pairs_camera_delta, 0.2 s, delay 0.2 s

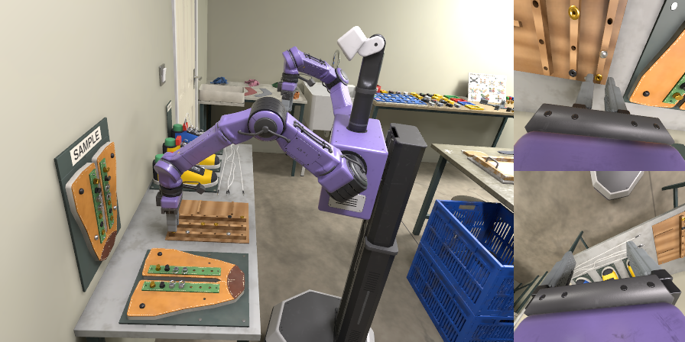R 123 -250 1376, -8 89 45, -25 42 -87, 94. L -272 174 1074, -8 89 46, 3 46 -89, 24. Base. Camera 707, 8 -89 -45

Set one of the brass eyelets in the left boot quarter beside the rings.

R: position x=+0 y=+0 z=+0 | L: position x=-1 y=+14 z=+8 | base forward=+0 left=+0 turn_left=+0.0
